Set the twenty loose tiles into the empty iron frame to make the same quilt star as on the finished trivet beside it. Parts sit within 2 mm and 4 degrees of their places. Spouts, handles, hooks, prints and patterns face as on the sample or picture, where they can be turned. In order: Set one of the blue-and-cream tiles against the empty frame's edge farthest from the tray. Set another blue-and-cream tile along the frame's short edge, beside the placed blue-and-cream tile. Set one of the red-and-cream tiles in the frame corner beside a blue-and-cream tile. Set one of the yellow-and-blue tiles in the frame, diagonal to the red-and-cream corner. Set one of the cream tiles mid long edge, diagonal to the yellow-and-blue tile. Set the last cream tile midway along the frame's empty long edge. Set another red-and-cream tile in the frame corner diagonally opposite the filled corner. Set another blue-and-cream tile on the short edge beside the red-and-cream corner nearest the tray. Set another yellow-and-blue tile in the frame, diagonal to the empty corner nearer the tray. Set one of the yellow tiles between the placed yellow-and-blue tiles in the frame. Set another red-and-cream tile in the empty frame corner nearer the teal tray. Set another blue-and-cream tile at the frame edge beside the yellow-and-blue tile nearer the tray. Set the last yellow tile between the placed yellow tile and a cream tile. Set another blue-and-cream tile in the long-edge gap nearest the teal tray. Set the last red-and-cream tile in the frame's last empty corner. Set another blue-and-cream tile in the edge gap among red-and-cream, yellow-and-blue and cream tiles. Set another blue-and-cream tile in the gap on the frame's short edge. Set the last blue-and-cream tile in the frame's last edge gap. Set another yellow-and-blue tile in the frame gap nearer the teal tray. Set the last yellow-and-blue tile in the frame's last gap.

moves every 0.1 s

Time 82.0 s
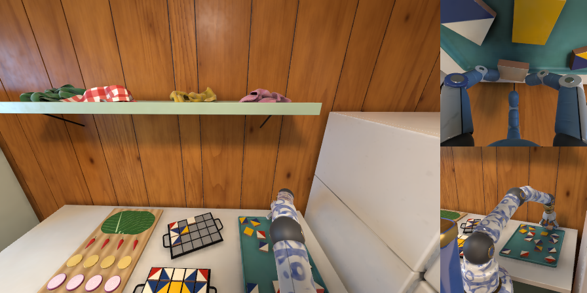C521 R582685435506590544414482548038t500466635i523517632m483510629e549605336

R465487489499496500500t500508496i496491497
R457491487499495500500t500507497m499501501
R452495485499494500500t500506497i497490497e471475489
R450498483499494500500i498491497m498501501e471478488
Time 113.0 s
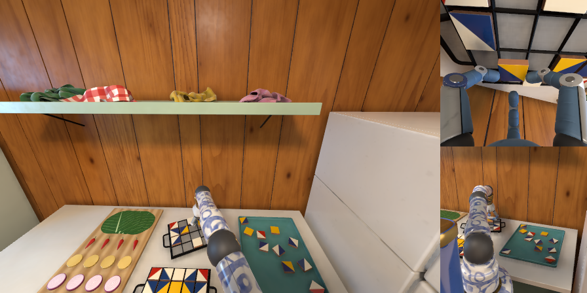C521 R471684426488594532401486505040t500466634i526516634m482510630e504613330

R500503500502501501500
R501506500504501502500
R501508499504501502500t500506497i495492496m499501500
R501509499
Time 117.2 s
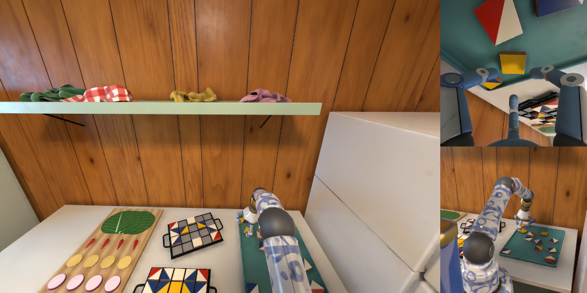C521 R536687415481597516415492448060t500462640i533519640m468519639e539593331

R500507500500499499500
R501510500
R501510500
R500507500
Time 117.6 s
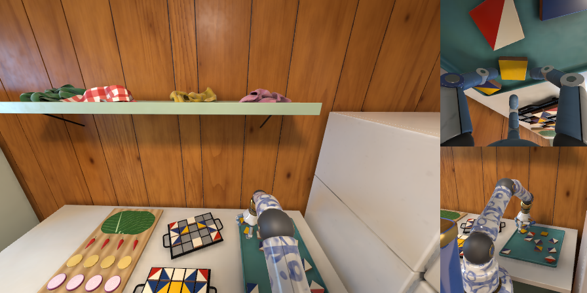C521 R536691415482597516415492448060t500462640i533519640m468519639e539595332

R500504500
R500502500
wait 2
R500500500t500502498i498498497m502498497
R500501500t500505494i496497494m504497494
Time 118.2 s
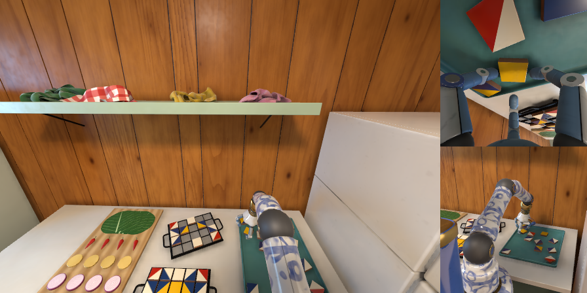C521 R536692415482597516415492448058t500463639i532519639m468519638e539596333

Ri496497494m504497494
Ri496498495m504498496
R500501500i496498498m504498499
Rt500501499
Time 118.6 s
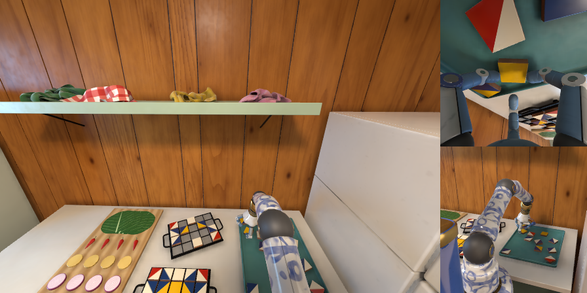C521 R536693415482597516415492448047t500467634i527516633m473515633e539596333

R500500500t500502499m502499500
R500498500t500500501i499499499m502499499
R500496500t500503501i496497498m504498498
R500492500t500505500i493495496m506496496
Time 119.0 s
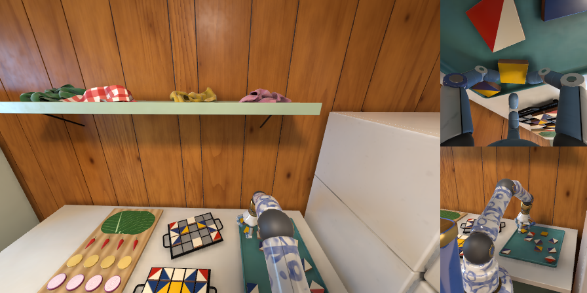C521 R536692415482597516415492448045t500466635i526516633m476514632e539596332

R499487500t500506499m506497497
R497484500500501500500t500507497i492493497m505497498
R492483501499504500500t500508494i494492497
R486483502499507500500m502499500
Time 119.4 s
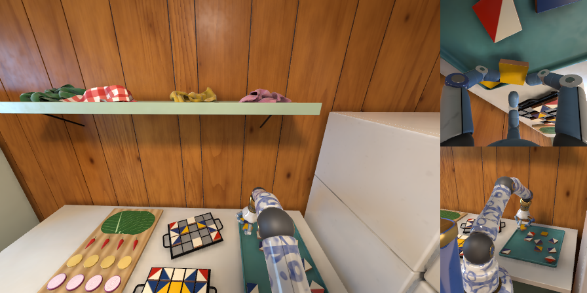C521 R534686416482597516414492450039t500467635i523517632m483510629e537593331

R480486504499510500500i495491497
R475490505499513500500
R472495505499515500500t500506497i496490496
R471499505500515500500m499500501
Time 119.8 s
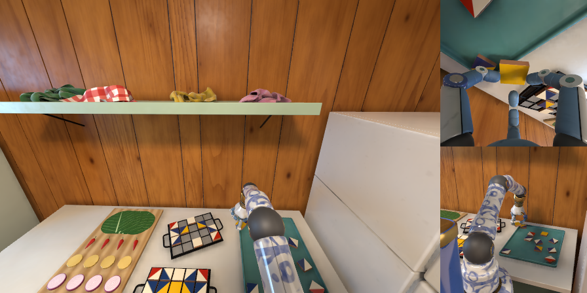C521 R524681418485597518406492467039t500467634i524518633m483510629e530592330

R471500505500515500500t500505498i496490496m499501501
R471500505499515500500e475509499
R472500505499515500500i496491497
R474500505500514500500
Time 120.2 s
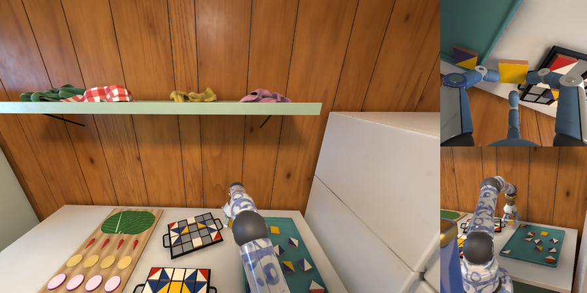C521 R512681420490597520401492490040t500466634i525516633m483510630e520595330

R479499504500512500500
R483500503500510500500
R488500502500506501500m499500500
R493499501500504501500
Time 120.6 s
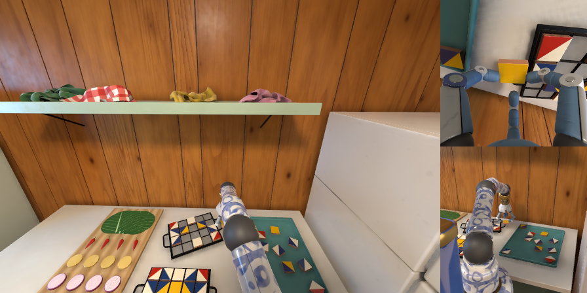C521 R504681421493597522400491505040t500466634i526516634m482510630e515599329

R497500500
R498500500i495492496
hold
hold
hold
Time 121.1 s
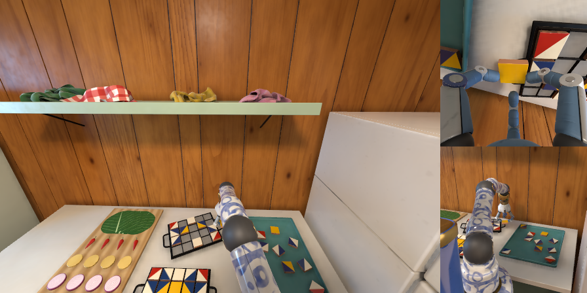C521 R503681422493597522401491507041t500466634i526516634m482510630e514599330

B500503500
B500510500
B499519500
B499529501
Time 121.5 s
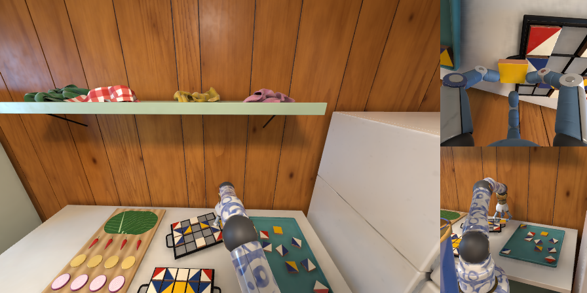C521 R503681422492597522401491507041t500466634i526516634m482510630e516599330

B499537501
B499543501
B499546501
B499546500
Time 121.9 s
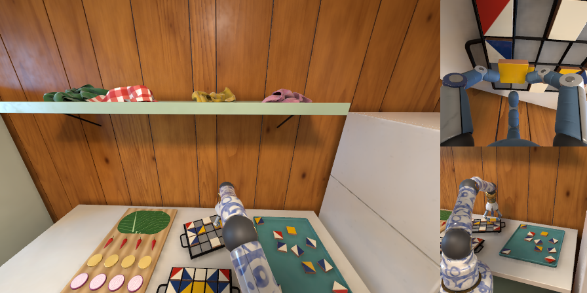C521 R503681422493597522401491507041t500466634i526516634m482510630e517599330

B499544500
B499539501
B499533501
B499525500
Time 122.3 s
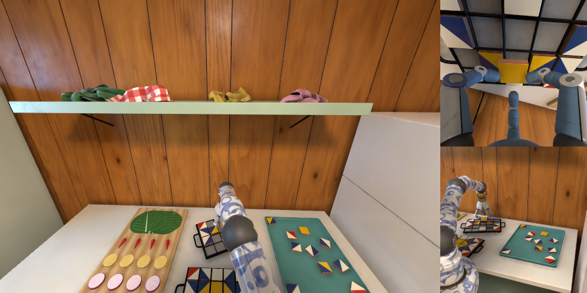C521 R503681422493597522401491507041t500466634i526516634m482510630e516599330

B499515500
hold
hold
hold
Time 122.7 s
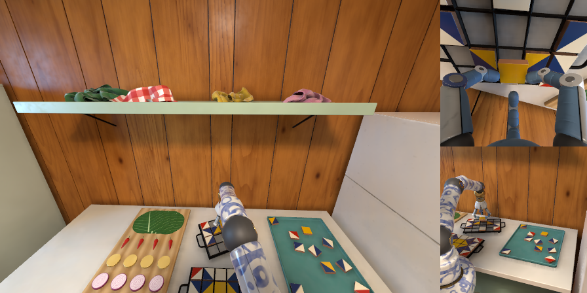C521 R503681422493597522401491507041t500466634i526516634m482510630e514599330

hold
R503505501501501500500
R506511501502501501500
R505514501
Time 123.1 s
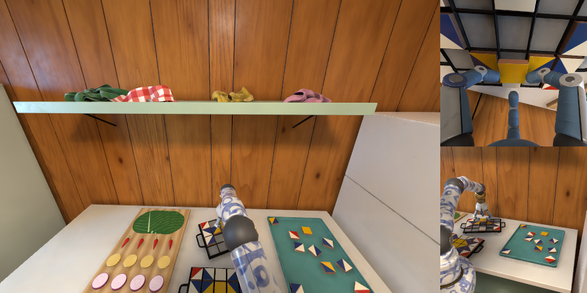C521 R505685422492597523401490507041t500466634i526516634m482510630e515599330

R503514501501501501500
R502512501
R501507500
hold
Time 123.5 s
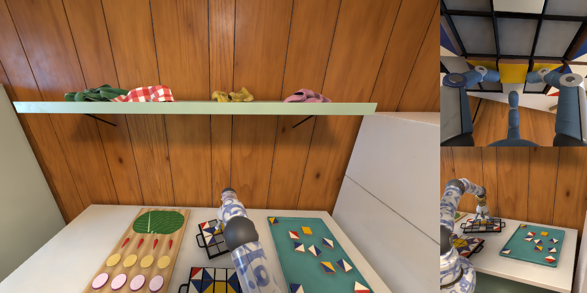C521 R505689422492597524401489508041t500466634i526516634m482510630e515601331

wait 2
Rt500503499i497496498
R500499500t500499500i499500500
R500498500i501500500m499501500
R500497500t500498502i502501500m498501500
R500496500t500497504i503502500m497502500
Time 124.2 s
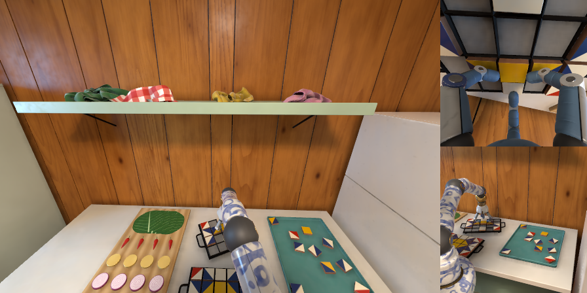C521 R505688422492597524401489508043t500465634i527516634m481511630e515601330

R501494500t500496505i504502502m495503500
R503492500t500496507i506503506m489507509
R506490499500501500500t500497504m489506509
R514489498501502500500t500499500i503501503m492505507
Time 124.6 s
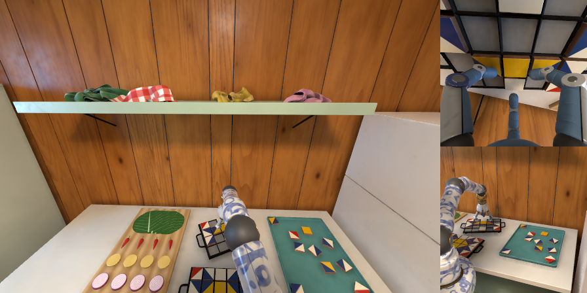C521 R507685422492597524401489509058t500460642i533520639m471517637e516598330

R525489497502504500500t500501499
R537491496502506500500i500499500m498501501
R545493496502507501500t500502498
R550496495503508501500t500502498
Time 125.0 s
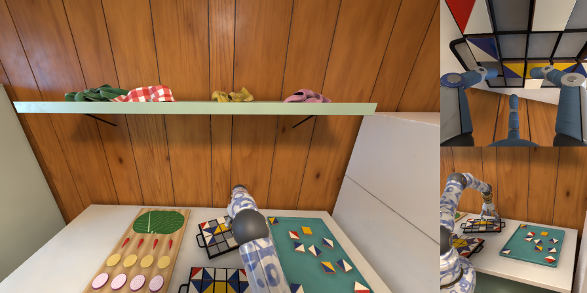C521 R522681421493596528402488516060t500462640i534519639m468519639e522591328

R552499494503508500500t500500499e517487496
R553499494503508500500e518491498
R553499495503508500500
R554499494503509500500
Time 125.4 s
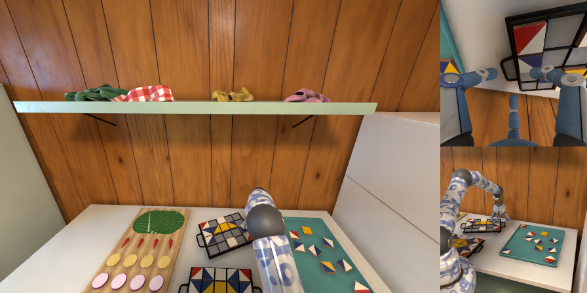C521 R545681419496594533405486528060t500462639i533519639m467519639e531586327

R553499495503509500500
R553500495503508500500
R553500494503508500500
R553500494503508499500e521499499
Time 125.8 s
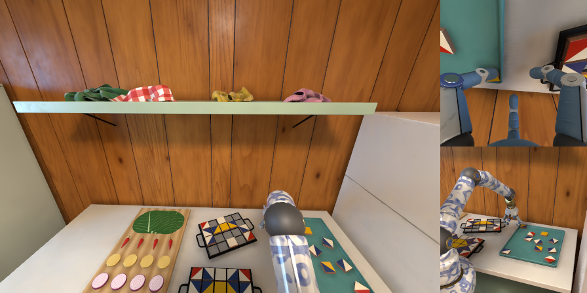C521 R568680416500593537409484539060t500462639i533519639m467519639e542584326

R552500494503508499500e520501500
R551503495503508499500e522504500
R548505495503508500500e522506500
R540507495503507500500
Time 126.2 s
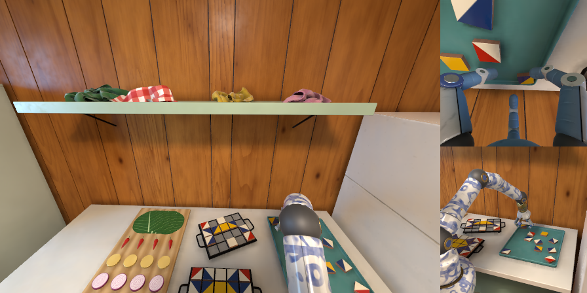C521 R591682414505591541414483549060t500462639i533519639m467519639e552586326

R532508496502505499500
R522508497502503499500
R513507499501502499500
R507503499
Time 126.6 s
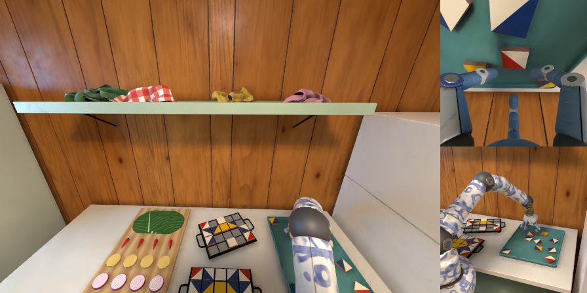C521 R601685413508590543417482553060t500462639i533519639m467519639e558589327

R502501500500501500500
R500501500
hold
hold
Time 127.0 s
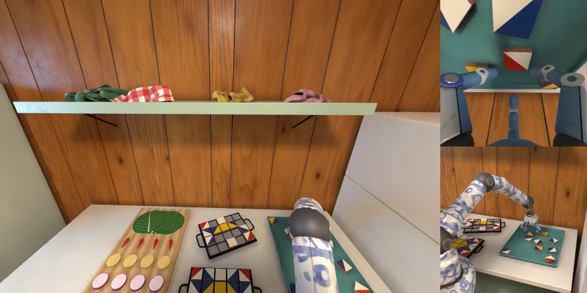C521 R602686413509590543418482554060t500462639i533519639m467519639e558589327

hold
R498503499
R496507498
R496510499501500499500
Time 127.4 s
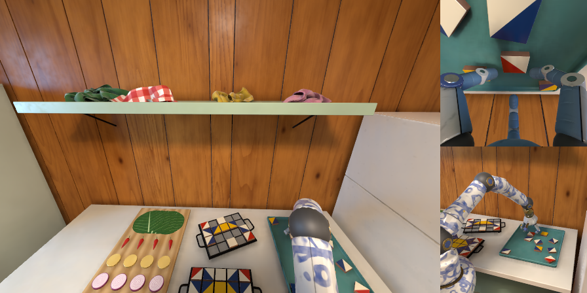C521 R601688413509590543418482554060t500462639i533519639m467519639e558589327

R497510500
R498508499
R499505499
R500502500
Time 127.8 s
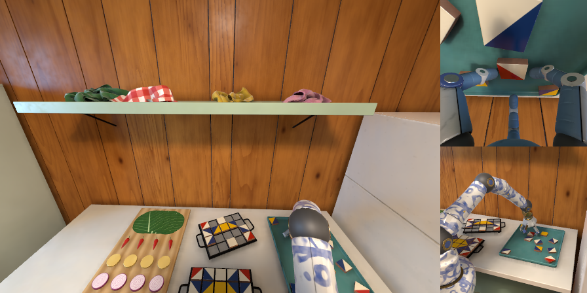C521 R600691413509589544417482554060t500462639i533519639m467519639e558590328

hold
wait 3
R501500500t500502499i497498497m502499497
R501501499t500505495i495497494m504498494
Rm504498494
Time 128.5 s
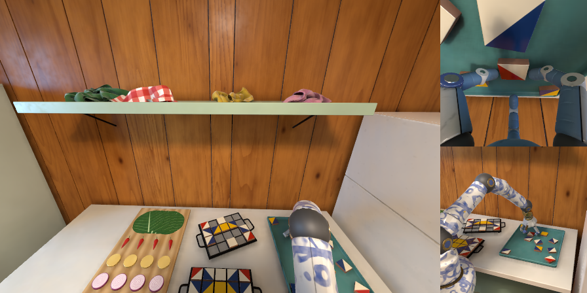C521 R601691413509589544417482554055t500464638i530517637m470518637e558590328

R500501500t500503496i496498496m504498496
Ri496498498m504497498
Rt500501498
Rt500502499
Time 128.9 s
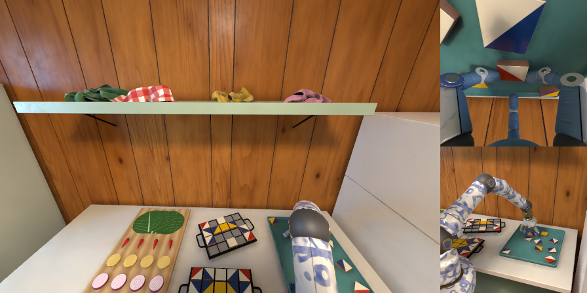C521 R601692413509589544417482554046t500467634i526515633m474515633e558591328

R500499500t500501502
R500496500t500502502i495496498m504498498
R499492500t500505500i492494496m507497497
R498487500t500506498m506497497
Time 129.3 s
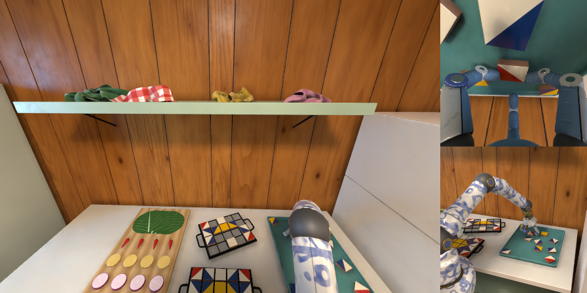C521 R601690413510589544417482554043t500466636i525516633m478513631e558590327

R495484502499499500500t500508496i493493496m506497498
R486482505499497500500t500509494
R477482509500495500500i495492497
R468486513499494500500t500508495i495491497
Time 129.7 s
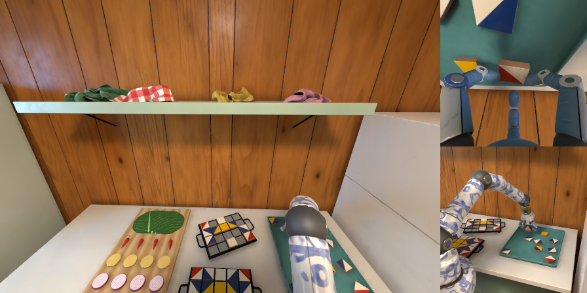C521 R595683415508590544415483550038t500467635i523518633m483510629e554586326

R459491517499492501500t500507496i496490497m499500501e480502504
R454496519499491501500t500506497i496490497
R452498519499490501500i497490497m498501501
R452499519499490500500t500505498i497491497
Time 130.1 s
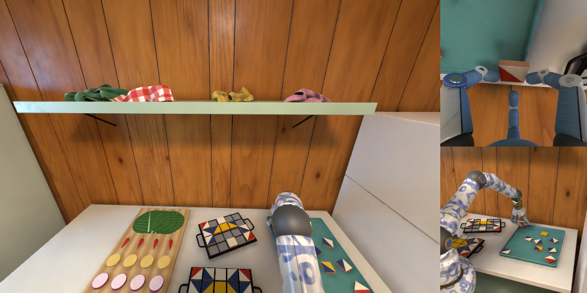C521 R575680423501590543410483539039t500467634i524517634m483510630e546588328

R452500520499490500500m498501501
R452500519499490501500
R453500519499490501500
R453500519499490501500t500506497i495492496
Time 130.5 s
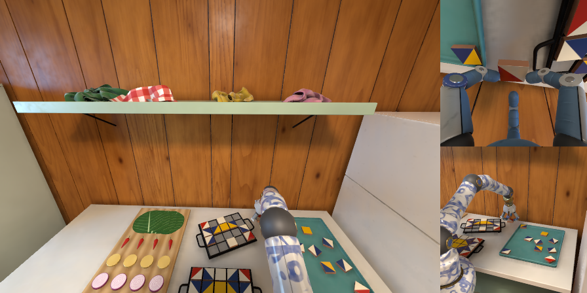C521 R554680431495591540405483525041t500466634i525516634m481511631e539594332

R453500520499490500500m501500499
R454502519500490500500
R457503517500491501500
R464504514499493501500i495491496
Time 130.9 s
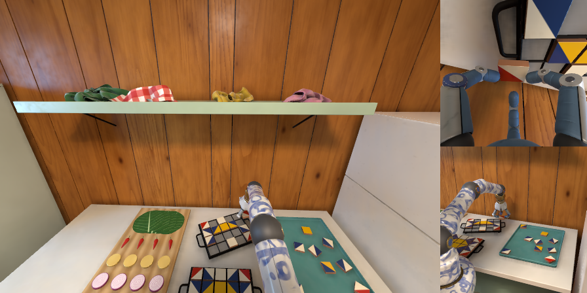C521 R533681439489592538402483511041t500466634i526516634m482511630e534605336

R471505512499494500500
R480504509500495500500t500507497i494491496
R488503505
R494502503501499501500
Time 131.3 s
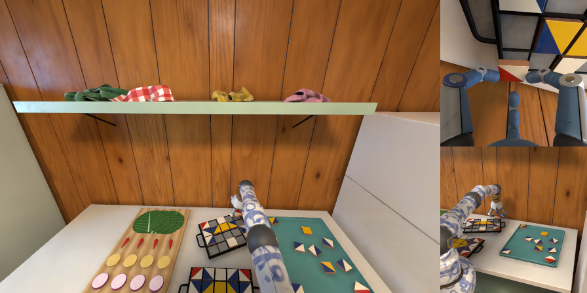C521 R524683443487592536401484505041t500466634i526516634m482511630e533618339

hold
R500500500
hold
hold
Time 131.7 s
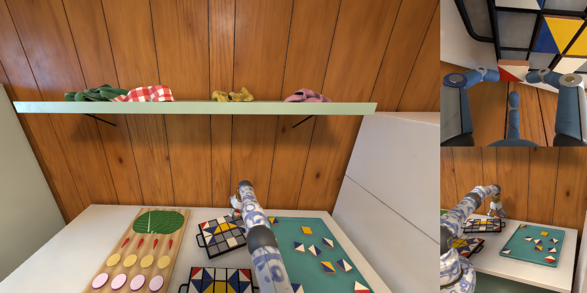C521 R523684443486592536402483504041t500466634i526516634m482511630e533619339

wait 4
R501499500
hold
hold
hold
R500503500
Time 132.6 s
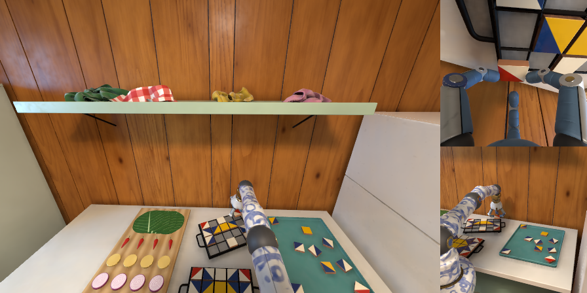C521 R523684443486592536402483504041t500466634i526516634m482511630e534619339

R500507500501500501500
R500510501
R500510500501499501500
R500508500
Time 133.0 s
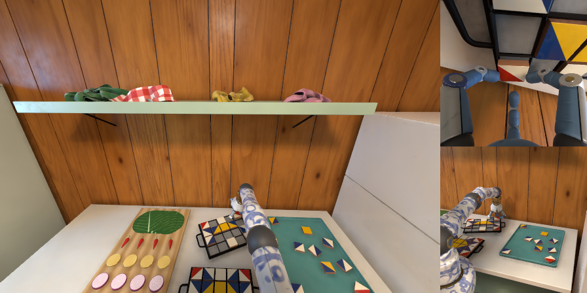C521 R523688443484591537402481503041t500466634i526516634m482511630e534619339

R500504500
R500502500
hold
hold
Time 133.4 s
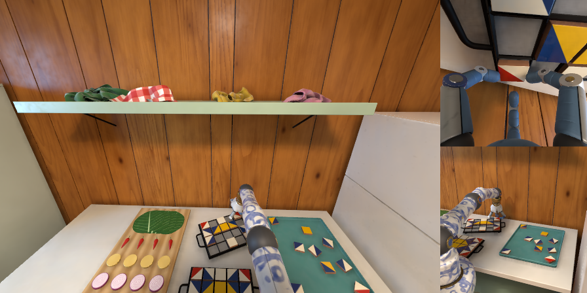C521 R523689443484591538402482503041t500467634i526516634m482511630e534619339

Rt500505498i494493496m501499500
R500500500t500502500i498497499
R500499500t500499501i500500501m499500500
R500497500t500498502i501501502m498501500
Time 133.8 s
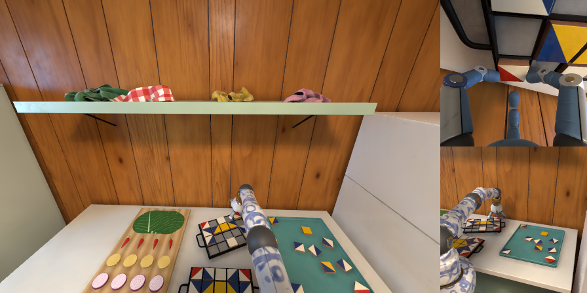C521 R523688443484591537402482503041t500466634i526516635m482510630e534619339

R500495500i502501503m497502500
R501494500t500496504i504502505m494504501
R502491499t500497505i506503506m488507509
R505489497t500499503i504502503
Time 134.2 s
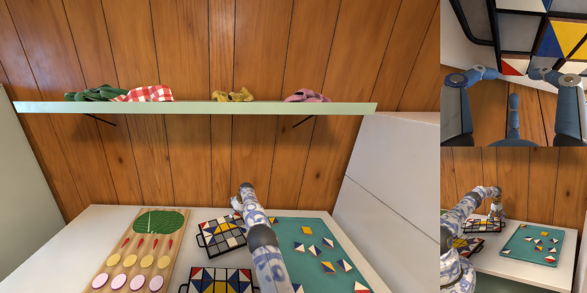C521 R524685443484591538402481503054t500462639i531519641m473516635e534617339

R512488492t500499502i502500500m492505507e498475495
R521488488t500500499
R530490482500499500500t500499500i501500499m498501501
R538493477t500501499
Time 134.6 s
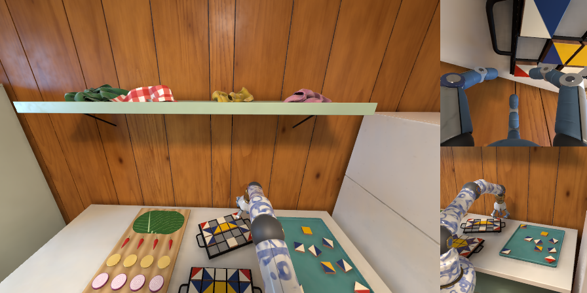C521 R535681437484591538402481502059t500462640i532519640m468519639e535604336

R543496475499499499500
R544499474499499499500t500499500
R544500474499499499500t500499501
R545499474499499499500e520481489
